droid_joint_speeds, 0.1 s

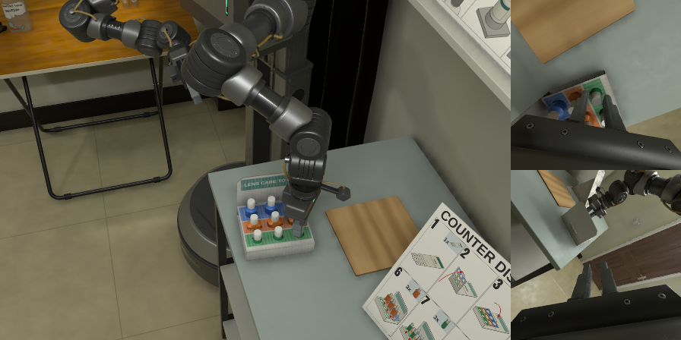R joints 62 8 -106 132 16 -54 -19, 306 181 1042, 27 93 -26, 35 16 92, 17. L joints 104 21 112 113 60 2 76, 297 600 926, 0 0 -100, 88 48 0, 27. Torso joints 769. Base. Camera 898 1197 1964, -43 -55 -71, -80 60 2

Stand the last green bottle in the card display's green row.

[0.00, 0.00, 0.00, 0.00, 0.00, 0.00, 0.00, 0.85, 0.39, -0.17, -0.40, 0.17, 0.11, 0.38, -0.09, 0.39, 0.000, 0.000, 0.000, 0.00]
